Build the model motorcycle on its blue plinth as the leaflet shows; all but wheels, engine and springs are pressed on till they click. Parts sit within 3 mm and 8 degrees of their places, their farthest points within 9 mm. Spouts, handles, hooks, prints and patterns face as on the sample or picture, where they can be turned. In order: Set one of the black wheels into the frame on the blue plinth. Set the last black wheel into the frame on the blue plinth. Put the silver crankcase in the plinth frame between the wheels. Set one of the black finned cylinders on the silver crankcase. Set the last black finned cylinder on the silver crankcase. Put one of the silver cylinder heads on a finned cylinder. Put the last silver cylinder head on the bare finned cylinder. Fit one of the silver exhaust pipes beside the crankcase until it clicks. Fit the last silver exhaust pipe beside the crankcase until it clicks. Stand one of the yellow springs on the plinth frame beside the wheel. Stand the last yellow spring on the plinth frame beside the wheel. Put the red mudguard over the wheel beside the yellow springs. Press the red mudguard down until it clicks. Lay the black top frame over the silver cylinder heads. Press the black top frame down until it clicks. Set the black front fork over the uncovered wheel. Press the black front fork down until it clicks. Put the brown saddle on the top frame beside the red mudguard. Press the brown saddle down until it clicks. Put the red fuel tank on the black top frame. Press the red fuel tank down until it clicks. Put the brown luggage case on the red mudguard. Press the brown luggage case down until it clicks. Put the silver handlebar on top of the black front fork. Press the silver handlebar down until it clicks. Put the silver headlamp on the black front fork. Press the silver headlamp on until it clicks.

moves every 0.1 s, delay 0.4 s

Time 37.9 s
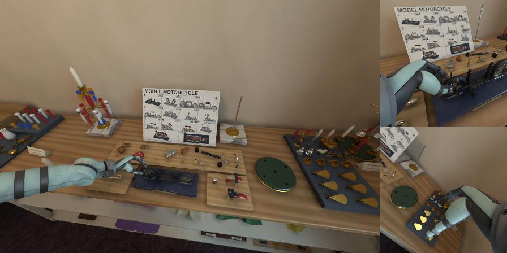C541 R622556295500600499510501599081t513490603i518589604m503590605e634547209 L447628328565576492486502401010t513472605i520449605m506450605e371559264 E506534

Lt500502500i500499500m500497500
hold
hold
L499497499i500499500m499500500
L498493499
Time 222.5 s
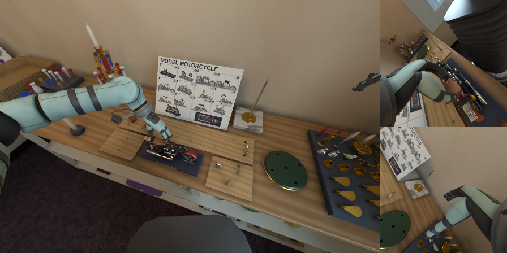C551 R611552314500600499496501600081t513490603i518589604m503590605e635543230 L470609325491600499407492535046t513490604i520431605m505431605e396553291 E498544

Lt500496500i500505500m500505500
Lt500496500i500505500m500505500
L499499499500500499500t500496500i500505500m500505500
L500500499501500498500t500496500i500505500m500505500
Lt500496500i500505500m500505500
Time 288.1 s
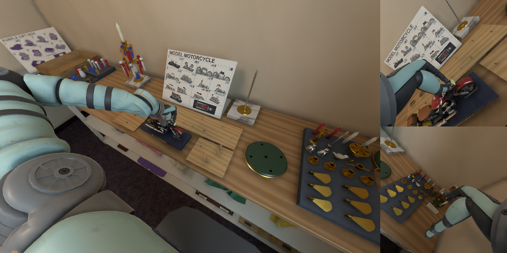C550 R639553244500600500549500587081t513490603i518589604m503590605e616544161 L473610353501600502449502414000t512469605i513452606m506463562e395536314 E530544

L500487497i500501500
Lt500501500i500498500
hold
hold
hold
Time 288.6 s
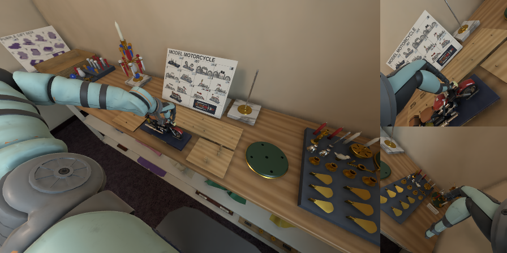C550 R639552243500600499549501587081t513490603i518589604m503590605e616543159 L473607351504600502447504415000t513467605i514455605m506463562e394533309 E530544

hold
hold
L499499500
L499499500
hold
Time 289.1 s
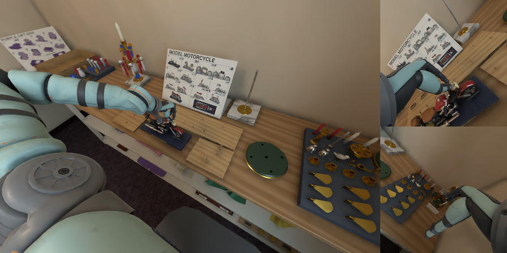C550 R639552243500600500549501587081t513490603i518589604m503590605e616544159 L473605351505600502447505416000t513468605i514454605m506463562e394533309 E530544

hold
L499488499t500506500i499494500
L499477499t500511500i499489500
L499473499t500516500i499484500
L499473499t500517500i499483500
L500474499
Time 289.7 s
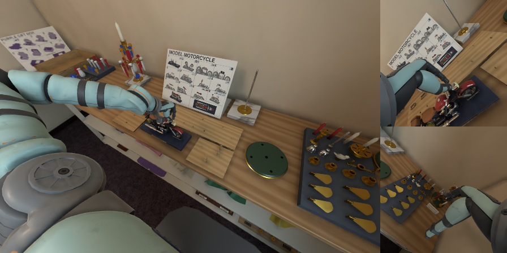C550 R639552243500600500549501587081t513490603i518589604m503590605e616544159 L473606351505600502447505416000t513468605i514453605m506463562e394533309 E530544

L500478499
L499487500
L499495500
hold
hold
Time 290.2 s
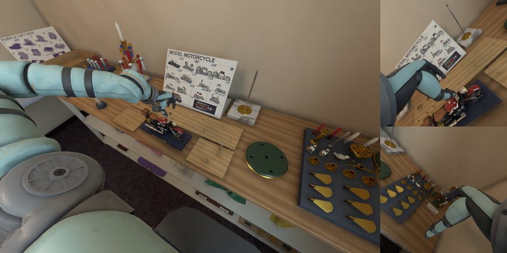C550 R639552243500600500549501587081t513490603i518589604m503590605e616544159 L473592351505600502447505416026t513487605i513434605m506463562e392527305 E530544

hold
hold
hold
hold
hold
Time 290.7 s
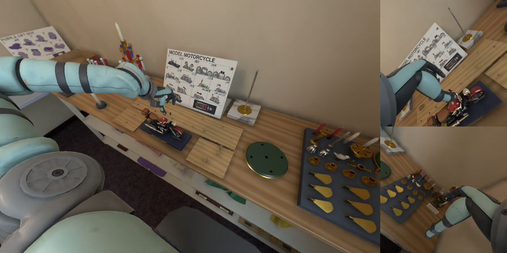C550 R639552243500600500549501587081t513490603i518589604m503590605e616544159 L473589351505600502447505416030t513490605i512432605m506463562e392526304 E530544

hold
hold
hold
hold
hold
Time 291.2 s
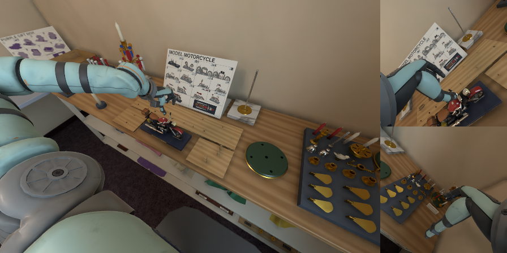C550 R639552243500600500549501587081t513490603i518589604m503590605e616544159 L473589351505600502447505416030t513490605i512432605m506463562e392526304 E530544

done
